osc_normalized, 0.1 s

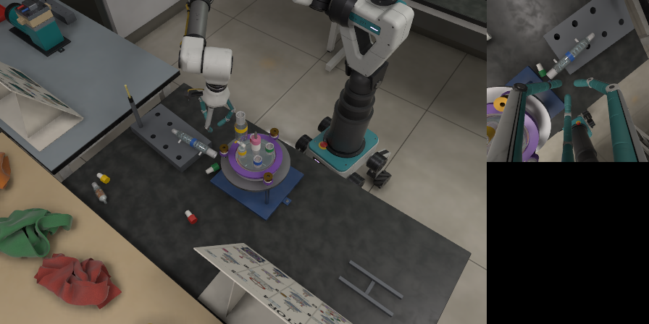R 624 -161 156, 3 -18 -98, -86 -50 7, 30, tips 0 -21 200, 18 11 200, -18 11 200. Base. Camera 1086 528 1130, -37 -43 -82, -74 67 -2

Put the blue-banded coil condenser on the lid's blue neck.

[0.025, -0.025, -0.052, -0.017, -0.020, -0.074, 0.66, 0.000, 0.000, 0.000, 0.000, 0.000, 0.000, 0.000, 0.000, 0.000, 0.000, 0.000, 0.000]
